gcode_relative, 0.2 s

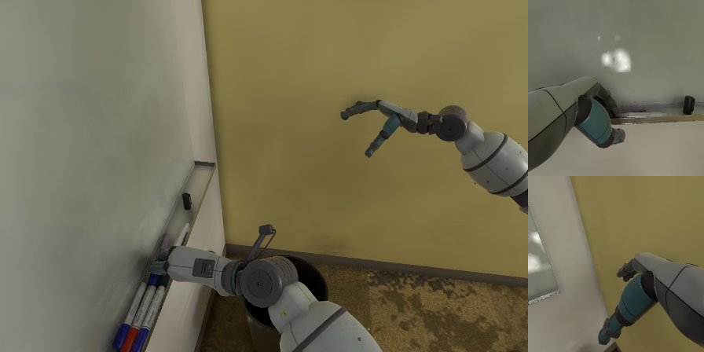R 791 19 780, 38 72 -58, 91 -17 39, 119, tips 21 -14 152, 30 130 154, 6 130 155. L 714 658 727, 66 6 -75, -43 -79 -44, 36, tips 21 -30 153, 30 -86 155, 6 -86 154. Camera 180 822 1427, 61 -46 -64, -60 -80 0

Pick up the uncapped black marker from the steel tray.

T2 G91 G1 X7.5 Y-7.4 Z0.4 A0.0 B0.0 C0.0 S36.0
